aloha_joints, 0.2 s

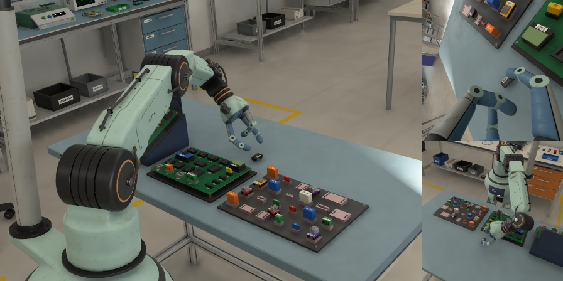R joints -28 66 43 -43 89 -57, 603 146 63, 3 -71 -71, -8 70 -71, 51, tips 0 29 102, 31 18 147, -31 18 147. Torso joints 286. Base. Camera -464 -789 740, 62 66 -43, 69 -71 -9
[-0.482, 1.150, 0.745, -0.750, 1.562, -0.994, 0.36, 0.000, 0.029, 0.102, 0.031, 0.018, 0.147, -0.031, 0.018, 0.147, 0.286, 0.000, 0.000, 0.000]

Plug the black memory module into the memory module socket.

[-0.435, 1.033, 0.892, -0.606, 1.401, -1.036, 0.36, 0.000, 0.029, 0.102, 0.030, 0.018, 0.147, -0.031, 0.018, 0.147, 0.286, 0.000, 0.000, 0.000]
